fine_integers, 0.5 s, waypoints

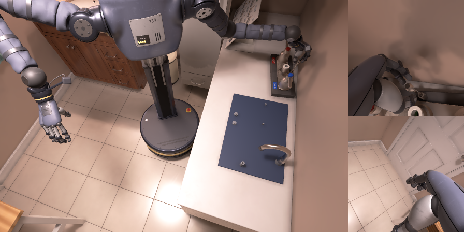R 351 -409 323, 0 0 -100, 100 0 0, 96, tips 15 -12 123, 21 106 124, 4 106 125, -13 107 122, -28 104 102. L 147 785 139, 11 3 -99, 10 -99 -2, 28, tips 15 -25 125, 24 -68 125, 6 -68 125, -10 -41 62, -22 -40 55. Base. Camera 800 0 1011, -49 3 -87, 21 97 -8
35107,-40942,32306,-22212,-22211,-2,9600,1493,-1206,12305,2112,10566,12424,395,10633,12532,-1255,10670,12162,-2815,10436,10223,14712,78538,13900,-31051,-1534,-1731,2786,1521,-2537,12476,2406,-6830,12521,604,-6816,12513,-1036,-4060,6180,-2207,-3978,5533,0,0,0

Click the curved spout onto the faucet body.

35111,-40940,32303,-22211,-22210,-5,9600,1492,-1200,12307,2112,10562,12425,393,10631,12533,-1256,10666,12164,-2816,10434,10224,14787,78552,15471,-31048,-1531,-1734,2850,1533,-2489,12479,2404,-6850,12520,601,-6835,12511,-1037,-4037,6537,-2113,-3967,5881,-1,2,1
